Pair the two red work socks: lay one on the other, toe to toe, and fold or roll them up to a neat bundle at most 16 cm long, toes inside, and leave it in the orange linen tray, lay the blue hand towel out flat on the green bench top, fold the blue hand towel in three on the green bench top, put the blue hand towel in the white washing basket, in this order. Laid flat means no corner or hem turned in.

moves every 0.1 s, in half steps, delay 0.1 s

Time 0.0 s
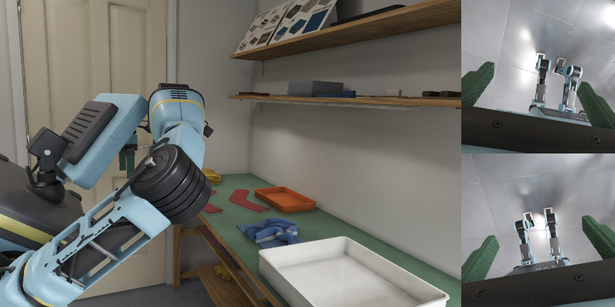C510 R465555436500600501549501413110e478533367 L420563498499600500548500412110e368545542

hold
R500496500e505504505 L500496500
R498486500e514510514 L498486500e494482497
R498472498e514502516 L498472498e491468495
R500460498e503480510 L498460498e493460495
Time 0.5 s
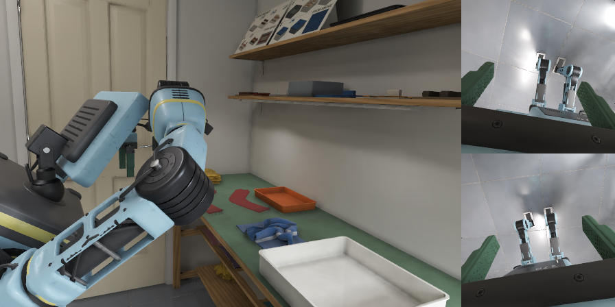C510 R465552436500600501549501413110e480534369 L419559498500600500548500413110e367541541

R498452500e492460503 L500452498e497456492
R498450500500500498500e488454501 L500450500e497456492
R500456500e492458499 L500456500e497460494
R502458500e492458499 L500456500502500498500e495458495
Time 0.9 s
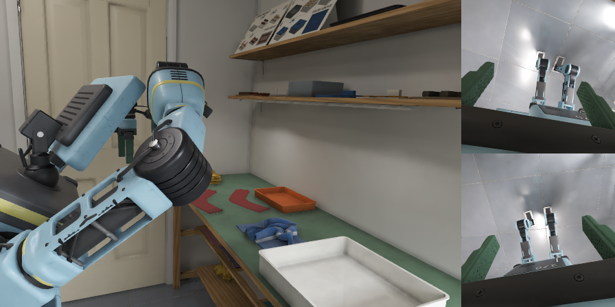C510 R465541436501600501549500413110e478524370 L419549497499600500548500413110e367531539

R502458500e492458497 L500456500e495458495
R500458500e492458497 L500458500500500500500e495460495
R498462500e496462498 L500464500e496462497
R500460500e496462498 L500462500e496460497
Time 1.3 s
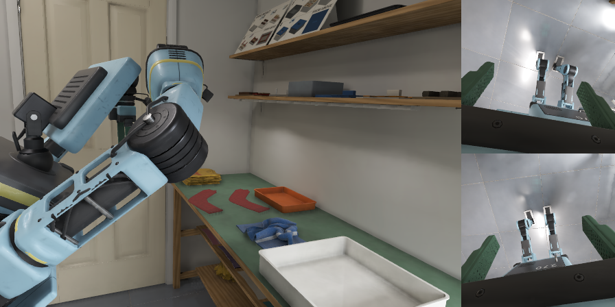C510 R465532436501600501549500413110e476515369 L419539497500600500548500412110e366522538

R500458500e494458499 L502458500e496456497
R500456500e492456499 L502456500e495456495
R500458500e494460499 L500458500e496458497
R502462500e496462498 L500462500e496460497
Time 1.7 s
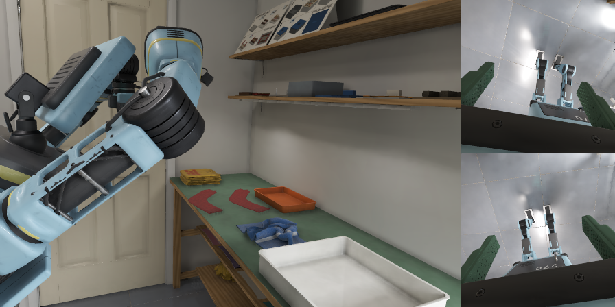C510 R465522436501600501549500413110e474506369 L419530497500600500549500413110e365513537

R502470502e498464496 L502468502e494462499
R502484502500500502500e500474496 L502482502e496472500
R502496502 L502496502
hold
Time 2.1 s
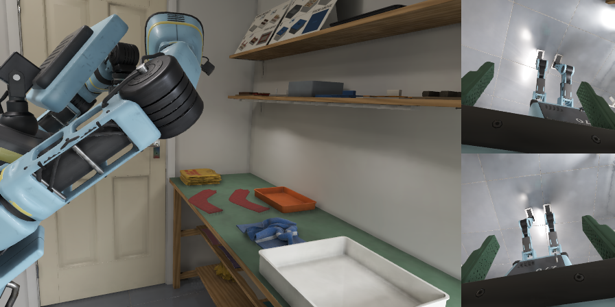C510 R465518436500600501549501413110e474500368 L419526498500600500548500412110e364507537

L500498500498500500500
hold
L500498500500500500500
hold
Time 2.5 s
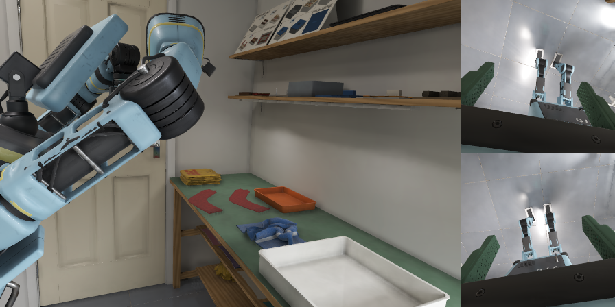C510 R465518436500600501549501413110e474500368 L420525498500600500548500412110e364507537

B501501500
B502503500
B504506499
B506508499
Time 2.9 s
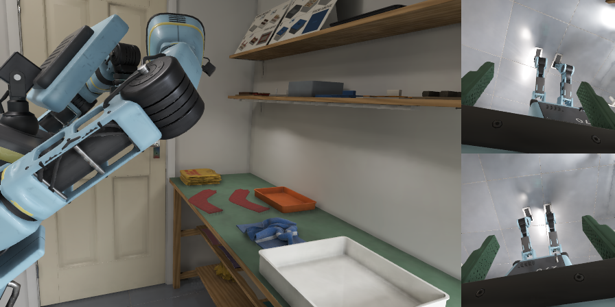C510 R466518437500600501549501413110e474500370 L420525499500600500548500412110e365507539

B508510499
B510513499
B511515498
B512517498
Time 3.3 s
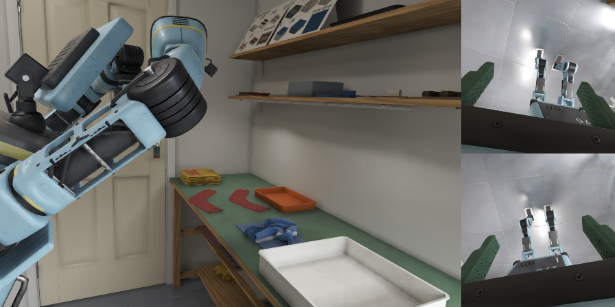C510 R467518444500600501548501412110e475500376 L421525506500600500548500412110e366507545

B514519498
B516521498
B517523498
B519524497
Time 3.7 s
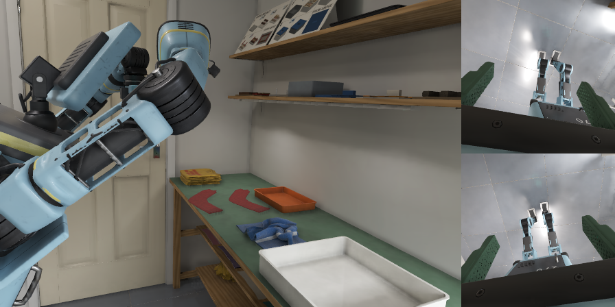C510 R469518455500600501548501412110e476500387 L424525517500600500547500412110e369507557

B520526497
B521528497
B522530497
B524531497
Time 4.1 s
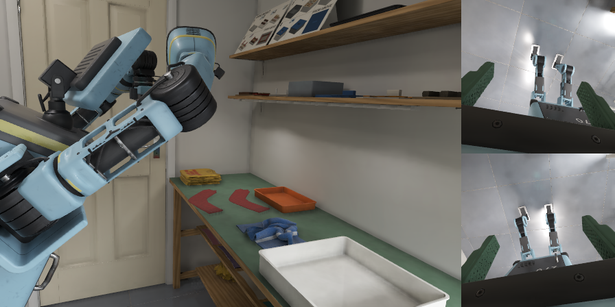C510 R471518469500600501547501412110e478500401 L427525531500600500547500411110e372507572

B525533497
L500500500 B525534496
B526535496
B527536496
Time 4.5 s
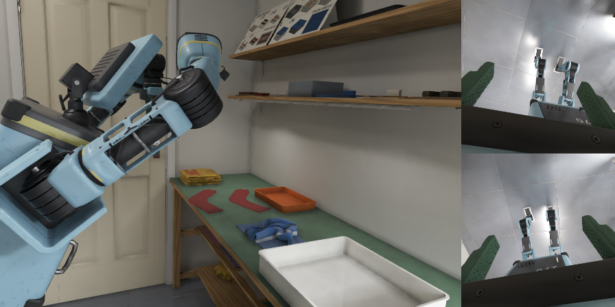C510 R475518486500600501546501411110e481500418 L431525549500600500546500411110e377507590

B528537496
B529537496
B529538496
B529539496
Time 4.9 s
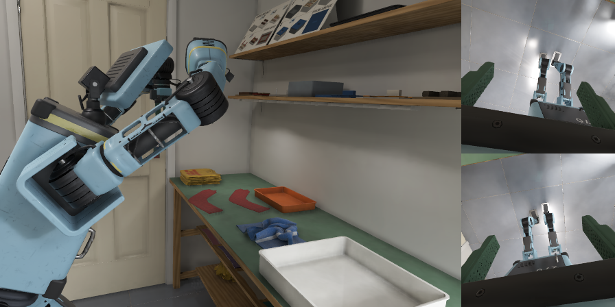C510 R479518506500600501545501411110e484500437 L436525569500600500544500410110e382507611

B529539496
B530539496
B530540496
B530540495
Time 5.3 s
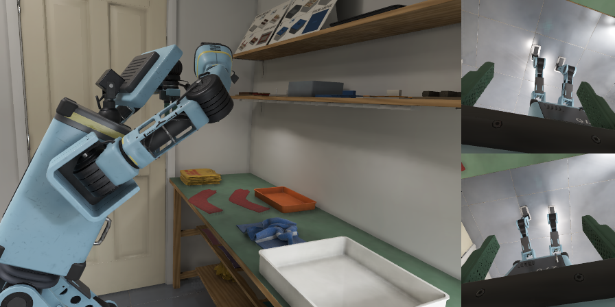C510 R483518526500600501544501410110e488500457 L441525590500600500543500410110e388507632

B529539495
B529539496
B529538496
B529538496
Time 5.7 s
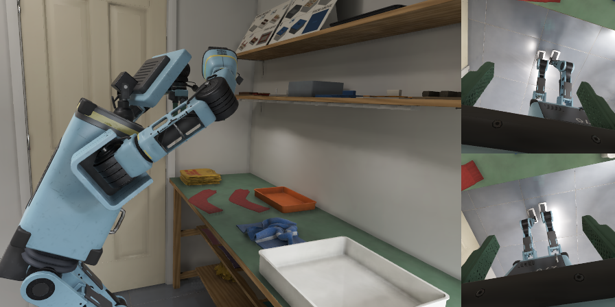C510 R488518546500600501542501409110e492500477 L446525610500600500542500409110e394507653

R502500500 B528537496
B528537496
B527536496
B526534497
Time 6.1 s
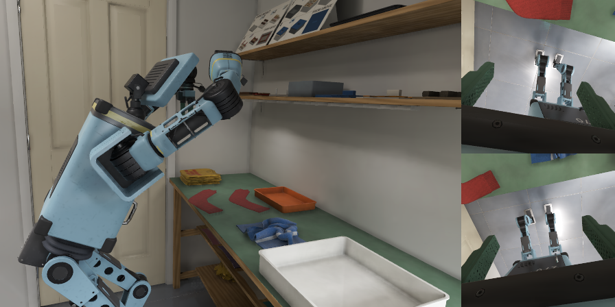C510 R493518564500600501541501409110e496500496 L452525629500600500541500409110e400507673

B525533497
B524532496
B523531496
B522529497
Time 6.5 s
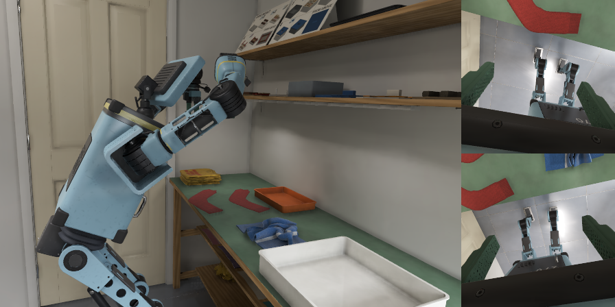C510 R497518581500600501540501408110e499500512 L457525646500600500540500408110e406507690

B520527497
B519525497
B518524498
B517522498
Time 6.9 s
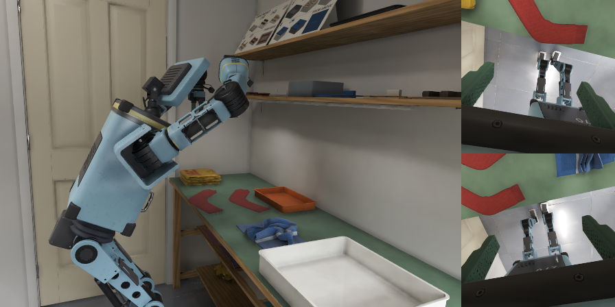C510 R501518594500600501540501408110e502500525 L461525659500600500539500408110e410507704

B515520498
B513518498
B512516498
B510513499
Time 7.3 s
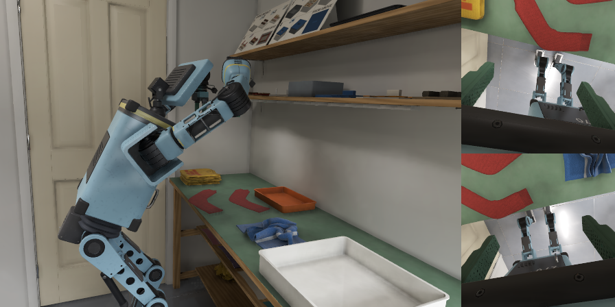C510 R503518603500600501539501408110e504500534 L464525669500600500539500408110e414507714

B508511499
B507509499
B505507499
B503505499
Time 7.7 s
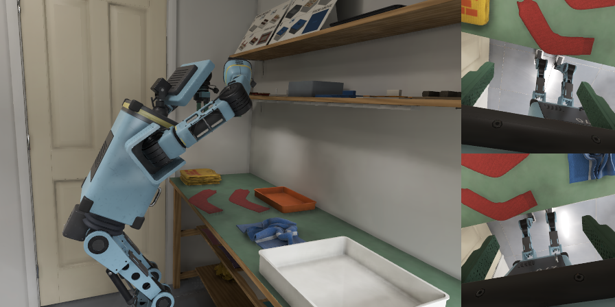C510 R505518608500600501539501408110e505500539 L466525674500600500538500408110e415507719

B502503500
hold
hold
hold
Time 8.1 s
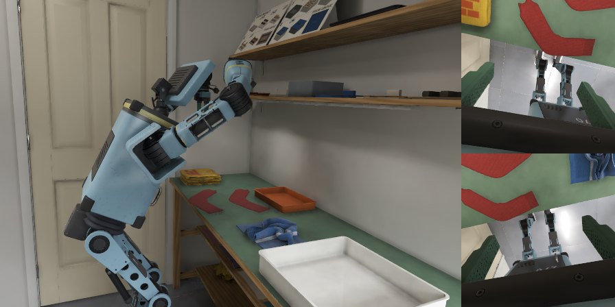C510 R505518609500600501539501408110e506500540 L466525675500600500538500408110e415507720

hold
hold
R497522504500512500460 L504520503500490500460
R493548509498528500460 L511544505500480502460
R492576513498542502460 L515568508500470502460
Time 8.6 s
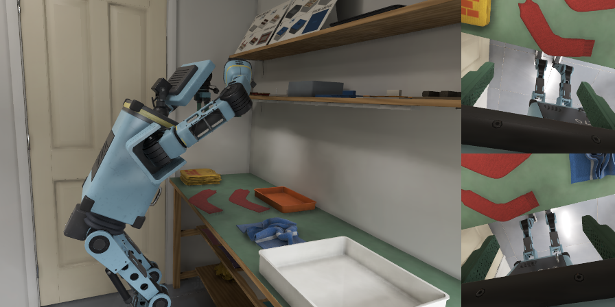C510 R504521609500600501532501405099e507502539 L466528675500600500543500410097e415509721

R488594518498554502460e513520492 L520584512500462502460e496528517
R486602518498560500471 L522594512500460502472e496530517
R484602518498560500500 L520596512500458502500e500532516
R484604518498560502500 L520596512502456502500e504532514
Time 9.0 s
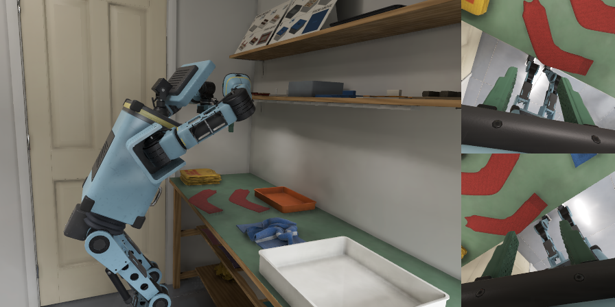C510 R501542613499600499492499400048e510506538 L471548677498600500567502425047e415516725

R484604518498560502500 L522596512502458502500
R484606518498562502500 L522596512500458502500
R484604520498562502500 L522594512500458502500
R484604520496560500500e509524527 L522596512500458502500e511534509
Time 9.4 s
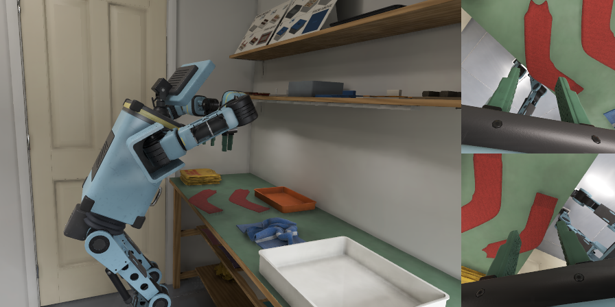C510 R498565617497600498448497415048e513512542 L475569680496600501587504451047e418524727

R484604518498560500500e508522529 L522596512500456500500e511532505
R484604518498562500500e508526531 L522594512500456502500e514532502
R484604518498562502500e508532535 L522594512500458502500e518534502
R486602520498560502500e507534537 L522592512502460502500e522536501
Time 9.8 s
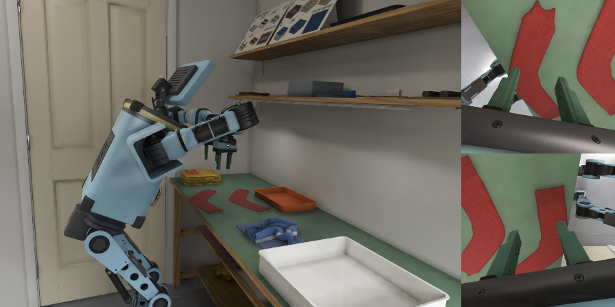C510 R494589621495600498415494448048e514518550 L480591683494600500598506483047e421531728

R486596518498556500500 L521588510502460502500e522534499
R488578514498544500500e504520520 L515572506500468500500e516530498
R491552511500532500500e502520520 L511548507500478500500
R497526506500518500500 L506524503500490500500
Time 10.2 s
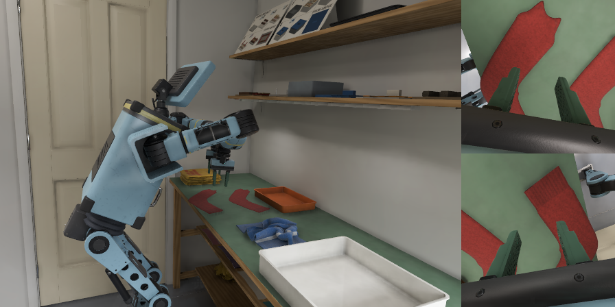C510 R492608624493600499402493483048e515524557 L483608685493600499599507509047e425537727

L502508500
hold
hold
hold
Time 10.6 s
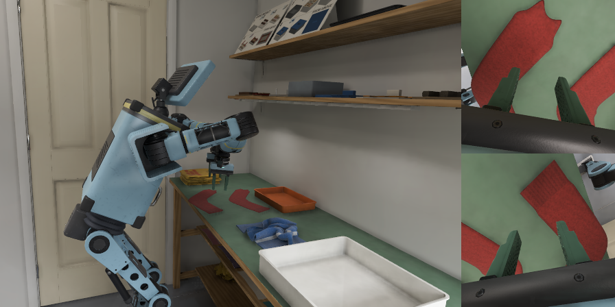C510 R491610625493600499401493488048e515525557 L484610685493600499599507512047e425538727

R500500500
R500516498 L502514502
R501542494500502500500 L505542507
R503564492 L507564511500502500500
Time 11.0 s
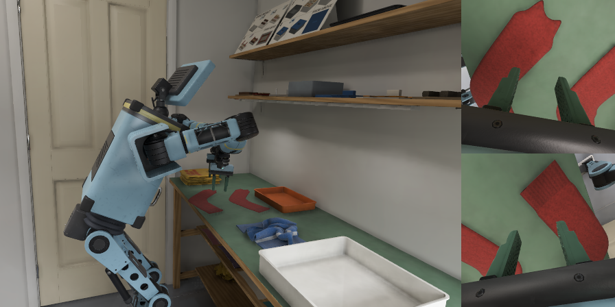C510 R491614624493600499401493488048e516528557 L484614686493600499599507512047e426540727

R503574490500502500500 L509574511500504500500
R503568492 L507568509
R502554496500502500500 L502554504
R500534498 L502534500
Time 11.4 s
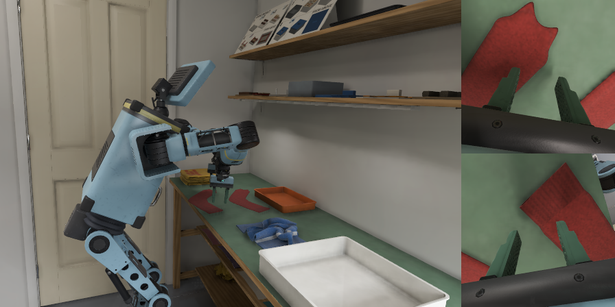C510 R492628623492600499401492490048e517536559 L486629688492600499599508510047e428547727

R498514500
L500502500
R500500500
hold
L500502500
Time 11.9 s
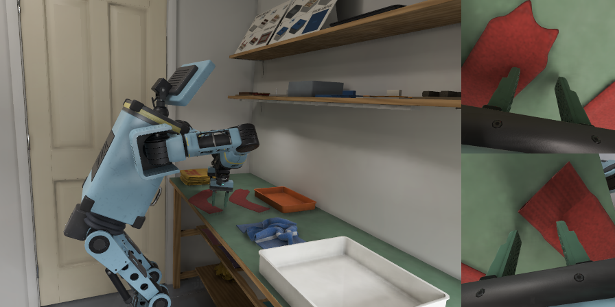C510 R492630623492600499401492490048e517537560 L486630688493600499599507510047e428548726

R500504500 L500504500
R500506500 L500506500
R500506500 L500506500
R500506500 L500506500
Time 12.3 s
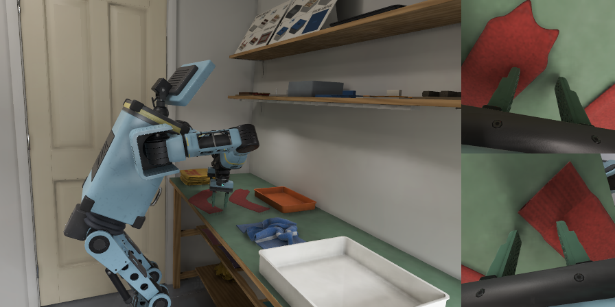C510 R492631623493600499401492490048e517538560 L486632688493600499599507510047e429549726

R498506500 L500506500
R498506500 L500506500
R500506500 L500506500
R500504500 L500506500
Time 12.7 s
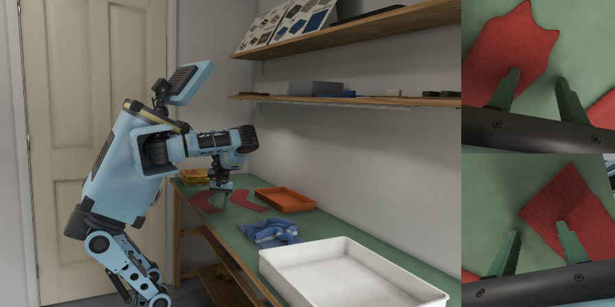C510 R492633623492600499401492490048e517539560 L486633688493600499599507510047e429549726

R500504500 L500506500
R500504500 L498504500
hold
hold
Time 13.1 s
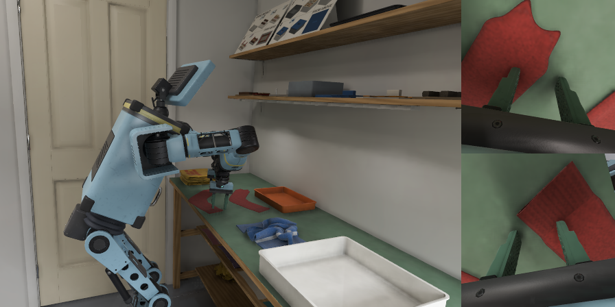C510 R492633623493600499401492490048e517539560 L485634688493600499599507510047e429550726

hold
R500502500 L502502500
R500504500 L500504500
L500506500
R500506500500500500500 L500508500
L500506500
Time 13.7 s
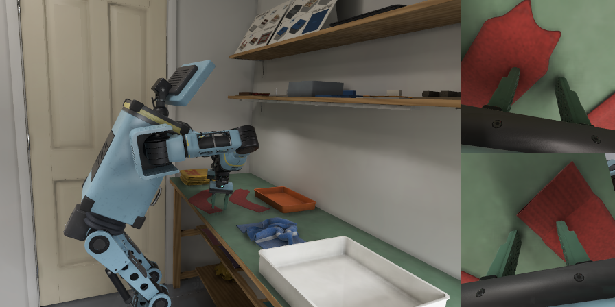C510 R492633623493600499401493490048e517539560 L485635688493600499599507510047e429550726

hold
hold
R484506498500500500460 L484504498500500500460
R469506498500500500460 L469504498500500500460
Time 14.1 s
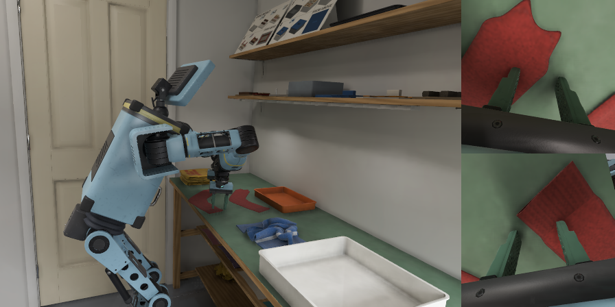C510 R491633623494600500401494490042e517539561 L485635688494600500599506510047e428550727

R468506498498500502460 L470504500498500502460
R478504499498500502490 L480504500498500502468
R492504499500500502494
hold
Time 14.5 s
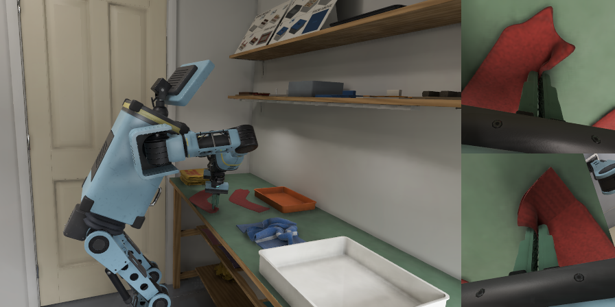C510 R486633622493600499401493490008e517539562 L480635687493600499599507510002e425550728

hold
R502506500500500500495
hold
hold
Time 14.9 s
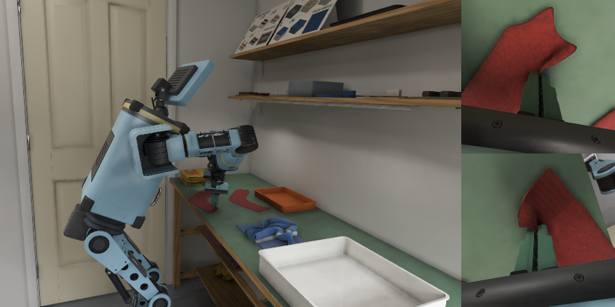C510 R486633622492600500401492490003e517539562 L480635687493600499599507510002e425550728

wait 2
R504482500500500496500 L502482502502500498500
R506454499 L504456502502500496500
R506432501500500496500 L506432499499500494500
R504422500499500494500 L504422500499500494500e483462506
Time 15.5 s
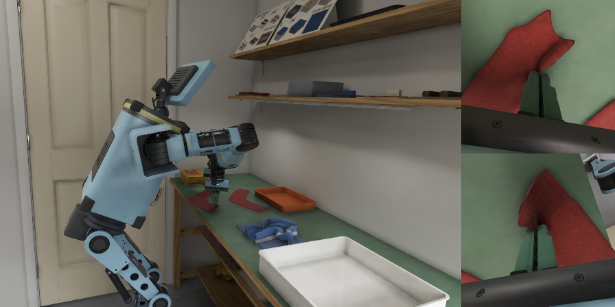C510 R487627622495600500401495490003e516533560 L481629688495600499599505510002e423547729

R510418499500498496500e492444483 L504418500e486458504
R516418500 L508420501500498500500
R526420501499494506500 L514420498501494506500
R538422499498490514500 L516422496500490514500
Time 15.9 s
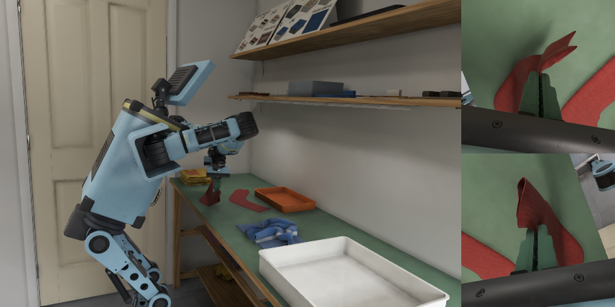C510 R490609622496600500401496489003e515523554 L482610688497600499599504511002e421539729

R550424500496488521500 L520424496498488520500
R554430499495486523500 L522430495497486523500
R548444498496486521500e503506496 L519444494496488521500e537472473
R536460500498490516500 L514460496496490517500
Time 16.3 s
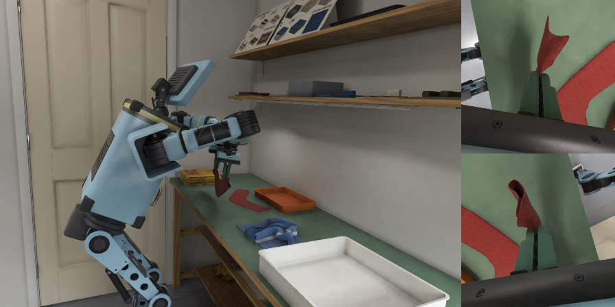C510 R500592622482598496404481479003e516524549 L486594686482598496596518521002e429532724

R518480500499494510500 L508478497499494510500
R504496500
L500500500500500500500
R500500500
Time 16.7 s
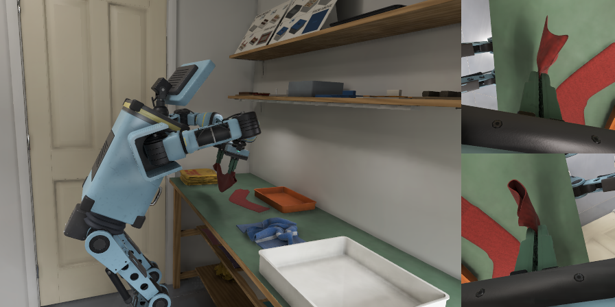C510 R504588622476597494406475476003e517524549 L488590686476597494594524524002e432531722

hold
hold
hold
hold
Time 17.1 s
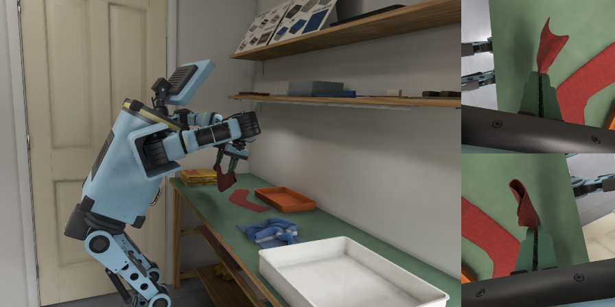C510 R504588622476597494406475476003e517524549 L488590686477597494594524524002e431531722

hold
R512508503497500508500 L510508503497500508500
R525516505494500517500 L523518505496498519500
R535530506493500523500 L535530506495498525500
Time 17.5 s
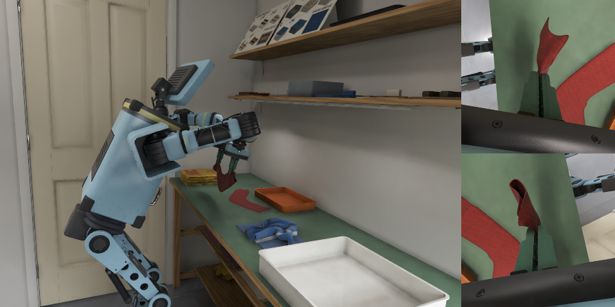C510 R506589623472596493407471476003e517527551 L489591686473596492593528524002e436533720

R537540508495498525500 L537540506495500525500
R531550506496498517500 L531550506496500517500
R527554507499500506500 L527554507499500506500
R535548510498500504500 L535548510500500502500
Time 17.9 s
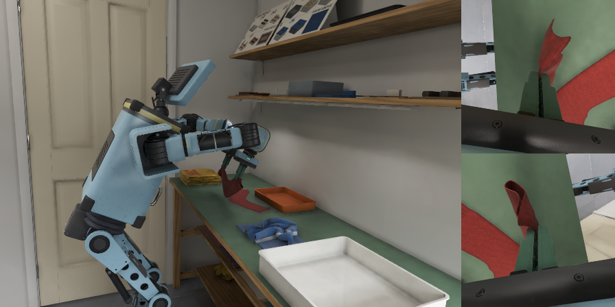C510 R513599624459590489413457477003e518538557 L496600688458590489587543523002e446540713

R548538510498500504500 L548538510498500502500
R554536512500500504500 L552536512
R552540512504500502500 L552540512502500498500
R546542513504500500500 L548544512503500494500
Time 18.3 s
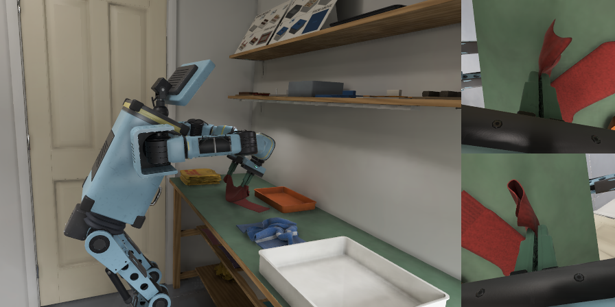C510 R524608627456589489414454477003e516546565 L506609690457590488587544523002e456547704

R544542511506500499500 L544544511503500492500
R541544509506500497500 L542544511503500490500
R539542509505500493500 L541542509503500488500
R535540510507500487500 L537540508504500485500
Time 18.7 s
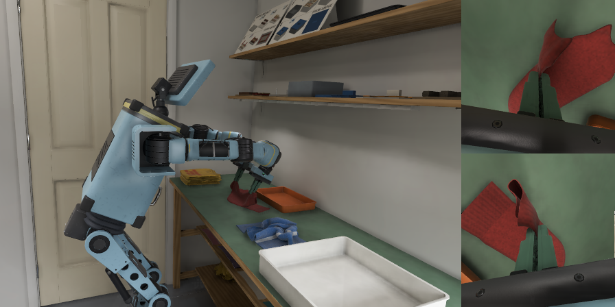C510 R533617630457590493414456475003e513554572 L516619693463592490589538523002e461553695

R533538508508500485500 L535538508504500483500
R533538508508500483500 L533538508504500481500
R533538508508500481500 L533536508504500479500
R529534507508500481500 L529534509506498481500
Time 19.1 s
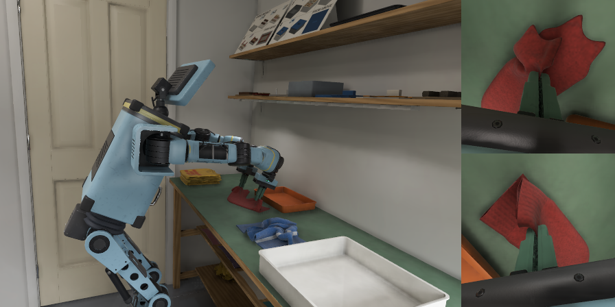C510 R541626632467595498409468473003e512558573 L524627695475597493594526524002e462557693

R525528505508500485500 L525528505504498483500
R515516504505500491500 L514516502503500490500
hold
R500500502500500498500
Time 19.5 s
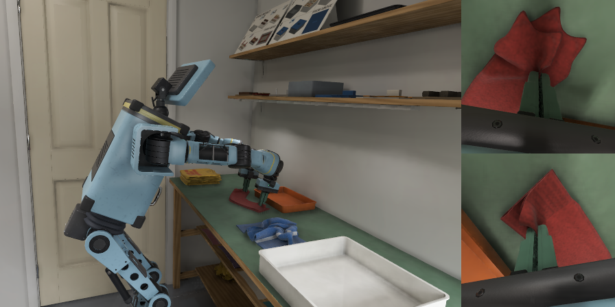C510 R545631633476597503407478472003e512559572 L528632696485599496595516525002e462559693

hold
hold
R502494500500500500532 L504496500500500498540
R506490501 L506492501500500498540
